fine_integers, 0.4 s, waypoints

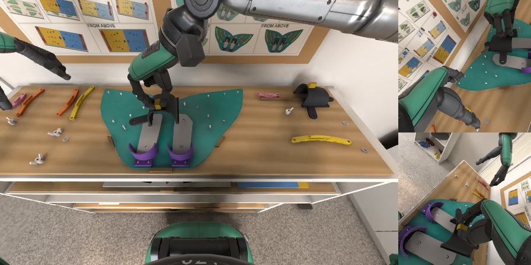R 430 101 148, 4 3 -100, 0 100 3, 9, tips 14 34 125, 24 57 126, 6 59 126, -10 42 56, -22 42 51. L 429 348 190, 0 0 -100, -85 53 0, 96, tips 15 12 123, 21 -106 124, 4 -106 125, -13 -107 122, -28 -104 102. Base. Head 0 43. Camera 170 0 391, 58 0 -82, 0 -100 0
43006,10127,14753,-53,31010,513,864,1428,3420,12457,2415,5683,12606,616,5886,12553,-1001,4201,5618,-2198,4203,5055,42867,34829,19048,-15197,27444,45,9600,1512,1202,12308,2108,-10567,12423,401,-10620,12530,-1250,-10690,12154,-2810,-10438,10221,0,0,0,-2,7479

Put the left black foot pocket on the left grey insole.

44279,14888,12215,-14,30918,619,0,1929,5520,11757,2155,4506,12151,538,4947,12105,-1001,4301,5518,-2133,4122,5082,42850,34826,19075,-15198,27444,25,9600,1512,1202,12308,2108,-10566,12423,401,-10620,12530,-1250,-10690,12154,-2810,-10438,10221,2,3,0,-4,7459
